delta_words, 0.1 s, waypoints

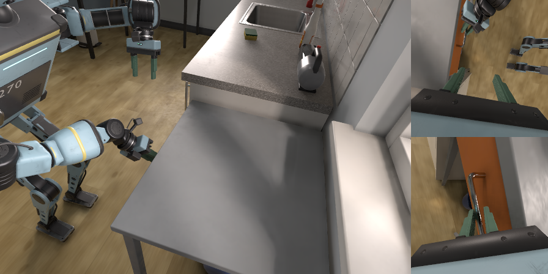R -128 711 645, 65 74 14, 75 -62 -23, 20. L -188 476 847, 0 95 -32, -94 10 31, 64. Base. Camera 1437, 5 67 74, 100 -8 0

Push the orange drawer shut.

R left 1 tipaway 0 open 12 L right 0 tipaway 0 B500499500
